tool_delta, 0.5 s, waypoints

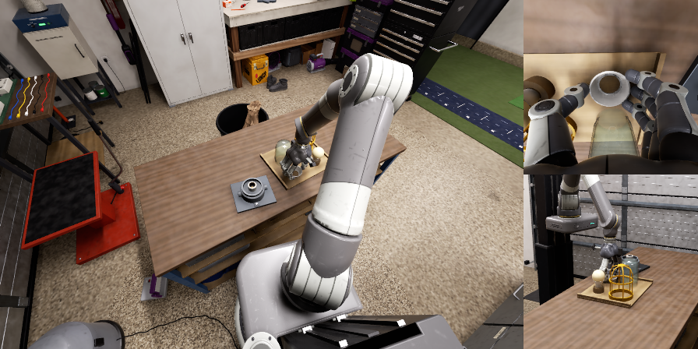R 169 795 601, -2 100 -1, -89 -2 -46, 72, tips 0 -49 176, 30 32 178, 0 46 178, -30 33 178. Camera 838, 0 81 58, 100 0 0

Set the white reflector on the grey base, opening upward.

R498505465500500500494t500504500i500498499m500498500r500497499
